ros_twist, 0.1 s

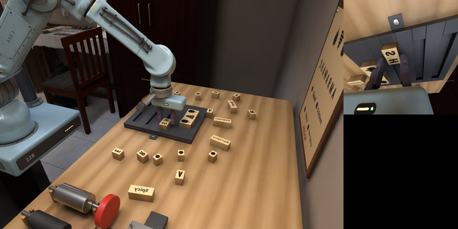R 580 176 43, 0 0 -100, -100 2 0, 34. Base. Camera 843 -388 449, -32 78 -54, 93 37 -1

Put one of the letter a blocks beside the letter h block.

twist: {linear: {x: 0.013, y: -0.014, z: 0.073}, angular: {x: 0.00, y: 0.00, z: 0.00}}
gripper: {position: 0.034}
cmd_vel: {linear: {x: 0.000, y: 0.000}, angular: {z: 0.00}}
